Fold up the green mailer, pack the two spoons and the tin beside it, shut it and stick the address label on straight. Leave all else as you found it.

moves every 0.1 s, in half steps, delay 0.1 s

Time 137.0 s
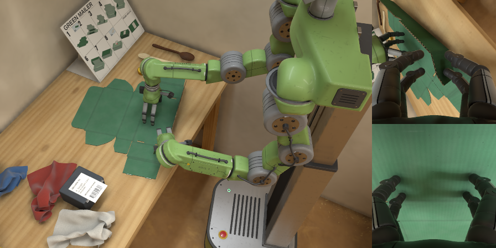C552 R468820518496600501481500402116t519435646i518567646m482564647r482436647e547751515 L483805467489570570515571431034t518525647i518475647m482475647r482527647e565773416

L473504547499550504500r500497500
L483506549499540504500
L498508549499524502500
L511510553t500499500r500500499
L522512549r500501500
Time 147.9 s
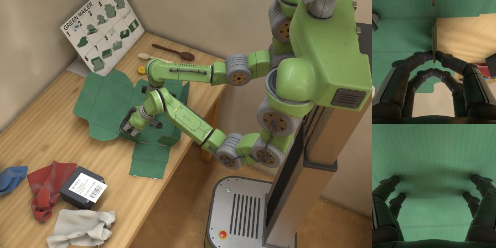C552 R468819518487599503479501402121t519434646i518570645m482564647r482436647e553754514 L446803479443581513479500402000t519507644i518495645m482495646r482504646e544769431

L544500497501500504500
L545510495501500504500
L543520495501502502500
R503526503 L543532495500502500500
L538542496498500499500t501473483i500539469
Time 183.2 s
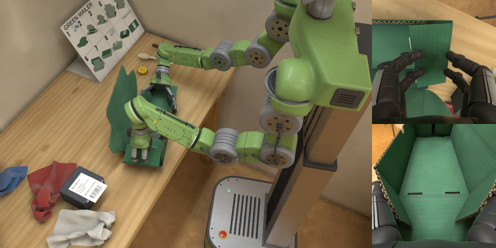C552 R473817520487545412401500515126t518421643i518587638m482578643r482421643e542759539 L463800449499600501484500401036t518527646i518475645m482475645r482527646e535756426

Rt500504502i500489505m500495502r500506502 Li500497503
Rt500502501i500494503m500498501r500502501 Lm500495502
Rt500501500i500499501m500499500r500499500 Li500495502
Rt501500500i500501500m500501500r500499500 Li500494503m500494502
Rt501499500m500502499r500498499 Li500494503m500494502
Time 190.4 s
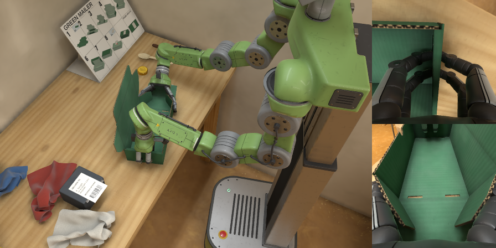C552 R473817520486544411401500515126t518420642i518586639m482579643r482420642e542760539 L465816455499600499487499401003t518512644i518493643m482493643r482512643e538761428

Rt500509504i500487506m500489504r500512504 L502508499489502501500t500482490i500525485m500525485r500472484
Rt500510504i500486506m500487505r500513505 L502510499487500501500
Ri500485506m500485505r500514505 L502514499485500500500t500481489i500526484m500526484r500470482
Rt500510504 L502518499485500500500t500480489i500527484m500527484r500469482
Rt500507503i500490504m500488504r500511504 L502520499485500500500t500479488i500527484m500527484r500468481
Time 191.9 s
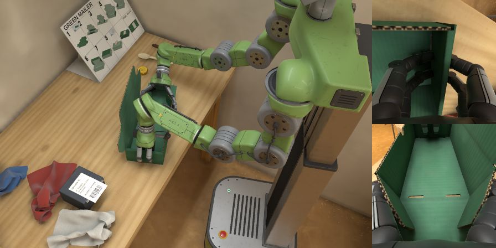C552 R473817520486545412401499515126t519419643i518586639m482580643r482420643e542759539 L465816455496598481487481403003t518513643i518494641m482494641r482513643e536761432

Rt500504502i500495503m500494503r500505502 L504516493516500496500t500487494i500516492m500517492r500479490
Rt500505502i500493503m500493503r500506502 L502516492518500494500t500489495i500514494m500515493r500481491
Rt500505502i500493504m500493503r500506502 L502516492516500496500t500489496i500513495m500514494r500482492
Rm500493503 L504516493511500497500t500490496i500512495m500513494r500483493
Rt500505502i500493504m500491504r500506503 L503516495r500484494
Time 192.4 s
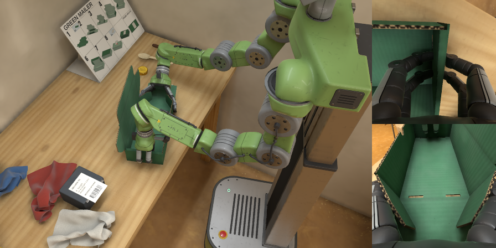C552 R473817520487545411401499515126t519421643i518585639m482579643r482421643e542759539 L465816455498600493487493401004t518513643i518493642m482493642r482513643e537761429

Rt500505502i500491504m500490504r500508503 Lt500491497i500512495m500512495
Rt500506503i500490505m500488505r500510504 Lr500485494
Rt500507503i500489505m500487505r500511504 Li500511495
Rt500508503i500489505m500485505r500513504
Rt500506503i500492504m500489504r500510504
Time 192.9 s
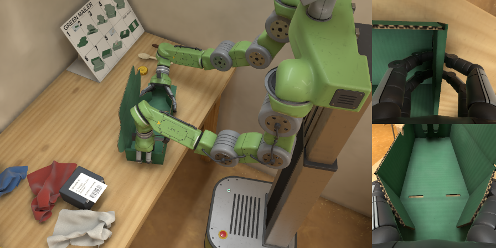C552 R473817520486545412401499515126t519421643i518583640m482579644r482422643e542760539 L465816455498600495487495401004t518513644i518493642m482493642r482513643e537761428

Rt500504502i500496502m500491503r500507503
Rt500503501i500497501m500493502r500506502
Rt500501501i500501500m500496502r500502501 L503516495503502497500t500485493i500519490m500520489r500477489
Rt499500500i500502499m500498501r500501500 L503516495507502498500t500476486i500531479m500532478r500465478
L503516495507500498500t500475486i500532478m500533477r500464477
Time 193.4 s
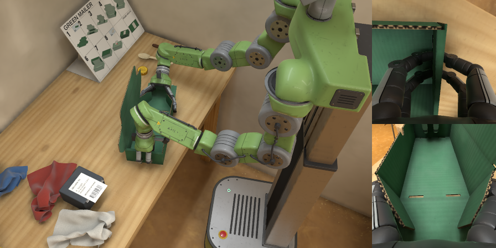C552 R473817520486545412401499515126t519421643i518584640m482579643r482422643e542760539 L465816455498600496487496401004t518513644i518493642m482493642r482513643e537761428

Ri500501500m500498501r500499500 L503514497505500497500t500476486
Rt500501500 L504514499t500480489i500528482m500529481r500469482
Rt501501501i500498501m500497502r500502501 L504514501t500483491i500524486m500525485r500473486
Rr500502501 Lt500485493i500522488m500522488r500475488
Ri500497501 L504514501t500486493i500521489m500521489r500477489
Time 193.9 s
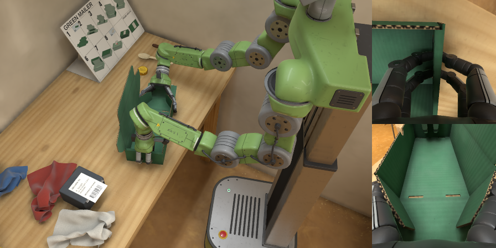C552 R473817520486545412401499515126t518419643i518586639m482580643r482421643e542759539 L465816455499600499486498401003t518512643i518493642m482493642r482512643e537761428

Ri500499501m500497501r500501500 Li500520489m500520489r500478489
Rt500501500i499500500m500498500r500500499 L504514501t500487494i500519490m500519490r500478490
Rm500499500r500499499
Li500518491r500478490
Rt500504502i500494503m500494503r500505503
R501500496t500505502i500493503m500492503r500506503
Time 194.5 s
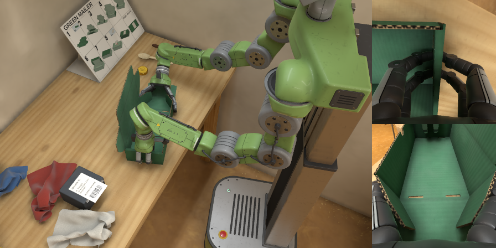C552 R473817520487545412401500515126t519419642i518586639m482580643r482420642e542759539 L465816455498600499486498401003t518512643i518493642m482493642r482513643e537761428

R502500492
Ri500494503
R500500492t500505503i500493504m500491504r500507503
Ri500491504m500489504r500509503
Rt500507503i500490505m500487505r500510504 Lt500487494m500518491r500479491
Rt500508503i500489505m500486505r500511504
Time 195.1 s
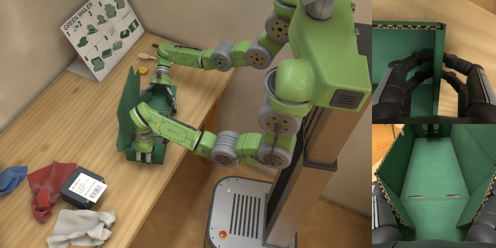C552 R473817520486545412401500515126t518420643i518584639m482579643r482422643e543760539 L465816455498600499486498401003t518513643i518493642m482493642r482513643e537761428

Rt500509503i500489505m500484505r500512504
Rt500509504i500488506m500482506r500514505
Rt500510504i500487506m500481506r500516505
Rt500511504i500486506m500479507r500517506
Rt500512504i500486505m500477507r500519506
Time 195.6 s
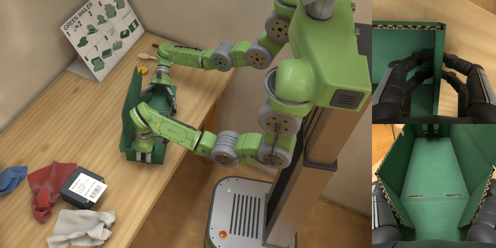C552 R473817520486544412401499515126t518422644i518582641m482579643r482423644e543760539 L465816455498600499486498401003t518513643i518493642m482493642r482513643e537761428

Rt500513504i500485505m500475507r500520506 Li500517492m500517491r500480491
Ri500484505m500473507r500522506 Lt500494497i500508496m500508496r500490496
Rt500514505i500483506m500471507r500524506 L505512503t500501500i500501500m500501500r500499500
Rt500515506i500482507m500470508r500525507 L505510505i500499500m500499500r500501500
Rt500517506i500481507m500468508r500527507 L505508505
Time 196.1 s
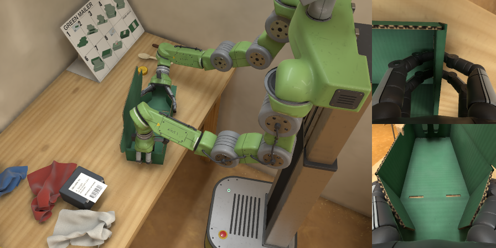C552 R473817520486545412401499515126t518423644i518580641m482578643r482423644e543760539 L465816455498600499486498401005t518514644i518493642m482494642r482514643e537761428

Rt501518506i500480507m500466508r500529507 Lt500499499
Rt501519506i500478507m500465508r500530507 L503504503t500498499i500499500m500499500
Rm500466508 Lt500497499r500496499
Rt500517505i500480507m500468508r500528507 Lt500496499r500495499
Rt500516505i500482507m500470508r500526507 Lt500495499r500494499
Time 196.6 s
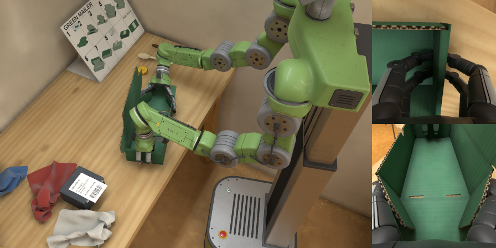C552 R473817520487545411401499515126t519423644i518580641m482578643r482424644e543760539 L465816456499600499486498401010t518518644i518492642m482492642r482518644e537761428

Rt500515505i500483506 Lt500501501i500496503m500496503r500499501
Ri500484506m500471508r500524506 Lt500498500i500501501m500501501r500495499
Rt500513505i500485506r500523506 L504504499t500489497i500513495m500514495r500482494
Rm500472508r500522506 L503500495t500477489i500529483m500530482r500467483
Rt500512504i500486505m500473507r500521506 L502500494t500471484i500534476m500534475r500459474
Ri500488505m500474507r500520506 L502498494i500529479m500530478r500461475
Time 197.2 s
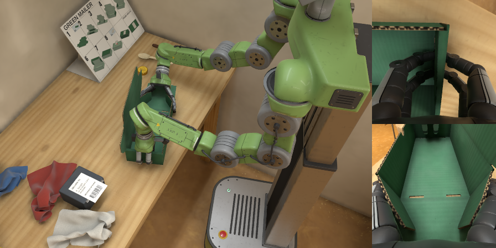C552 R473817520487545411401499515126t518423644i518581641m482579643r482424644e543760539 L466817455499600499486499401004t518515644i518495642m482496642r482516644e538761428

Rt500506502i500494502m500487504r500510503 L501496496
R502500499t500499500i500500501m500500501r500501500 L501496496
Ri500501500m500501500r500499500 L501498496
R502498501i500499500
Ri500502499m500498501r500497499
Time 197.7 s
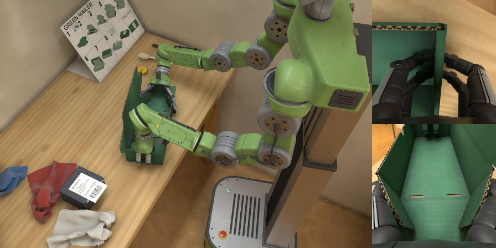C552 R473817519487545411401500514126t518422644i518583640m482580643r482423644e543760538 L465816454499600499486499401003t518514643i518495642m482496642r482514644e538761427

Rt500506503i500495503m500491504r500505502
Rt500511505i500488506m500484506r500512505
Rt500514505i500481508m500479507r500518506
Rt500512504i500484506m500481506r500514505
Rt500509503i500489504m500485505r500510503
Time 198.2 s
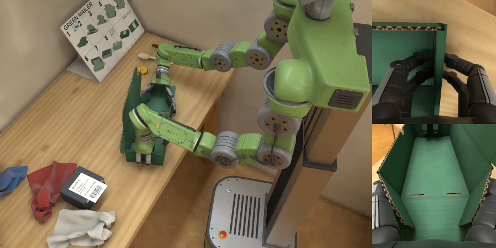C552 R473817520487545412401500515126t518423645i518582641m482578644r482424645e543760538 L465817454499600499486499401003t518514643i518495642m482496642r482514644e538761427

R503500497t500506502i500493503m500490504r500506502
Rt500504502i500497502m500493503r500502501
Rt500502501i500498501m500495502r500501500 Li500529480m500529479
Ri500499500m500497501r500499499
Rt500501501i500499500m500498501r500498499
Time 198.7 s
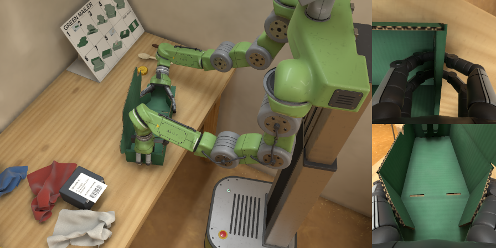C552 R473817520486545412401499515126t518423644i518583641m482579644r482423644e543760538 L465817454499600499486499401003t518514643i518495642m482496642r482514644e538761427

R503498497t500501500i500501500r500498499
Rt500503501i500496502m500495502r500502501
R502498494502498499500t500502500i500498501m500497501r500501500
R502498492505494497500t500499500i500499500m500500499
R503494503515494498500t500498499i500501499m500501499r500498499
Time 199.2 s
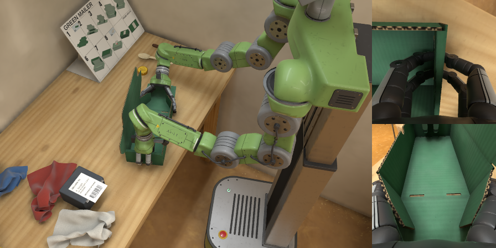C552 R473817519487546412401500514126t518423644i518584640m482580643r482423644e543760538 L465817454500600499486499401003t518514643i518495642m482496642r482514644e538762427

R505490522528496497500t500498499i500503499r500495498 Li500529481m500529480r500462474
R508486541541498494500t500501500i500499500m500498501r500511505
R509482552551500493500t500504502i500495503m500494503r500517507
R507482543551500495500t500505502i500493503m500492503r500515506
R505484528543498495500t500506503i500492504m500490504r500513504
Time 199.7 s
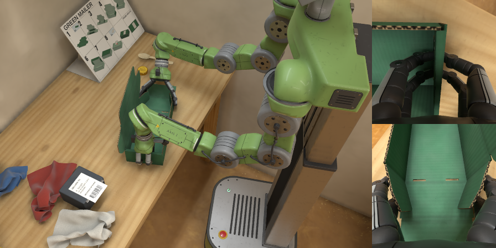C552 R474815528492572431401500513126t518423644i518583640m482578644r482432648e546759535 L465817454500600499486499401003t518514643i518495642m482496642r482514644e538761427

R502490515528498497500t500498500i500502500m500502500r500495498
R500494506513500499500t500500501i500499502m500499501r500493497
R501496502t500505501i500494504m500494501r500496497
R503498503t500506501i500490504m500492501
R503498503t500510500i500489503r500504499 L502498499
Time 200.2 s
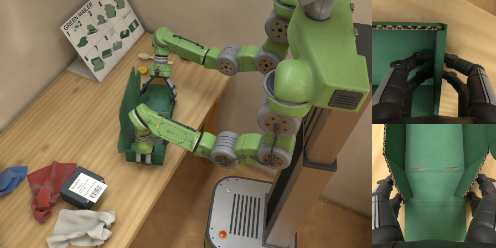C552 R475814532493582443401500512126t518426646i518579643m482573646r482432647e548759532 L465817454500600499486499401003t518514643i518495642m482495642r482514644e538761427

R501498502t500504500i500490502m500495500r500505500
Rt500508500i500488501m500491500r500505500
R502500501t500508500i500488500m500495500r500505500
R502498501t500502500i500501500m500492500r500510500
Rt500494500r500505500
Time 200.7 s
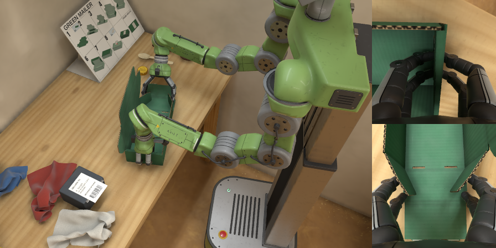C552 R475814533493582443401500512106t518439647i518561647m482561647r482439647e548758533 L465817454500600499486499401003t518514643i518495642m482495642r482514644e538761427

Rr500505500
Rt500498500i500498500m500499500 Lt500474484i500528481m500529481r500462473
Rt500520502i500473503m500477500r500524500
Rt500536501i500451499m500456495r500545494
Rt500543497i500441492m500446487r500554486
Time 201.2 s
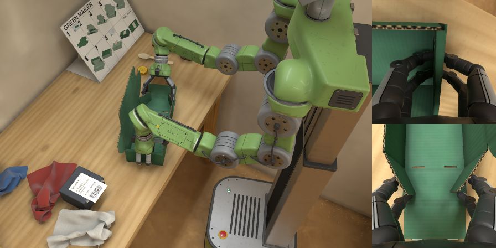C552 R475814533493582443401500512110t518437647i518562647m482553647r482449647e548758533 L465817454499600499486499401003t518514643i518495642m482495642r482514643e538761427

Rt500530496i500459492m500464490r500535489
R501498496t500524492i500473487m500477489r500522490
R502498492t500489500i500524504m500529508r500469509 L502498499500500500500t500477486i500532480r500461473
R501498490t500492502i500523506m500523508r500476509
R501498490t500488503i500526507m500522507r500477508
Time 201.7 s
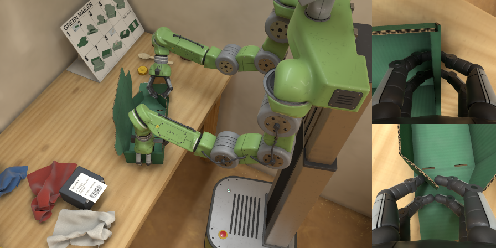C552 R475814532493582443401500512028t518473645i518516643m482516643r482485643e548758533 L465816454500600499488499401003t519512643i518493642m482496642r482514643e538761427

R501498490i500508502r500492502
R501500490t501497501i500503500m500504500r500496500
R501500490t501495500i500503500m500506500r500494500 Li500530481
R501500490t501497500i500499500m500501500r500499500
R502498486t500502500i500497500m500498500r500503500
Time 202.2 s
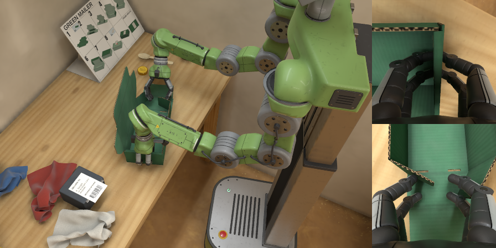C552 R474814530493582443401500512053t519464647i518533647m482532646r482468647e548759532 L465816454500600499487499401003t519513643i518494642m482495642r482514643e538761427

R501498480t500515497i500482496m500482496r500519496
R500498477t500527492i500466487m500466487r500535487
R498498477t500537485i500454475m500454475r500546475
R497500464506500500500t500528488i500467482m500467482r500532482
R496502451513500497500t500483508i500525511m500521509r500479509
